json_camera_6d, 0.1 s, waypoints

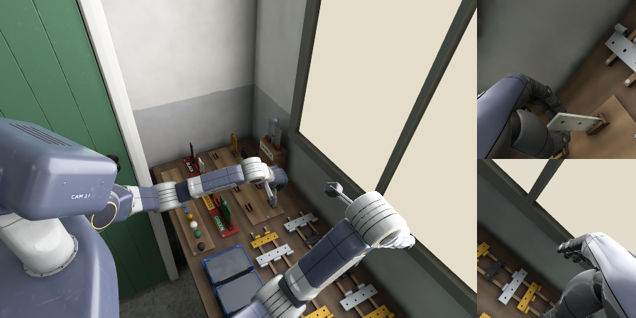R 301 202 648, 0 75 66, 83 -36 42, 96, tips 15 -12 123, 21 106 124, 4 106 125, -13 107 122, -28 104 102. L 130 114 1085, -11 49 86, -91 31 -29, 19, tips 15 -30 124, 23 -64 126, 6 -64 125, -10 -40 66, -21 -39 59. Base. Camera 1749, 0 -75 -66
{"right": {"position": [0.301, 0.202, 0.648], "rotation": [-0.553, -0.548, 0.627, 0.833, -0.363, 0.417], "gripper": 0.096, "thumb": [0.015, -0.012, 0.123], "index": [0.021, 0.106, 0.124], "middle": [0.004, 0.106, 0.125], "ring": [-0.013, 0.107, 0.122], "little": [-0.028, 0.104, 0.102]}, "left": {"position": [0.130, 0.114, 1.085], "rotation": [0.407, 0.815, -0.412, -0.907, 0.307, -0.288], "gripper": 0.019, "thumb": [0.015, -0.030, 0.124], "index": [0.023, -0.064, 0.126], "middle": [0.006, -0.064, 0.125], "ring": [-0.010, -0.040, 0.066], "little": [-0.021, -0.039, 0.059]}, "base": [0.000, 0.000, 0.000]}

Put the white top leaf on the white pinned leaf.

{"right": {"position": [0.301, 0.201, 0.649], "rotation": [-0.553, -0.548, 0.627, 0.833, -0.364, 0.417], "gripper": 0.096, "thumb": [0.015, -0.012, 0.123], "index": [0.021, 0.106, 0.124], "middle": [0.004, 0.106, 0.125], "ring": [-0.013, 0.107, 0.122], "little": [-0.028, 0.104, 0.102]}, "left": {"position": [0.130, 0.114, 1.085], "rotation": [0.413, 0.816, -0.404, -0.904, 0.313, -0.292], "gripper": 0.003, "thumb": [0.015, -0.037, 0.124], "index": [0.023, -0.053, 0.126], "middle": [0.006, -0.055, 0.125], "ring": [-0.010, -0.040, 0.065], "little": [-0.021, -0.039, 0.059]}, "base": [0.000, 0.000, 0.000]}
